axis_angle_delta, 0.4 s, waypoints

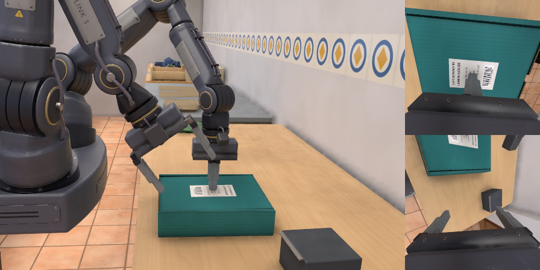R 350 -205 199, 57 -3 -82, 82 -5 57, 110. L 447 11 80, 0 0 -100, -100 5 0, 0. Base. Camera 274 -937 458, 14 96 -25, 99 -14 3

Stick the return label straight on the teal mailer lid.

right position: 0.0 0.0 0.0
left position: 0.0 0.0 -0.8; rotation: -0.09 0.87 0.48 0.3
base: 0.0 0.0 0.0
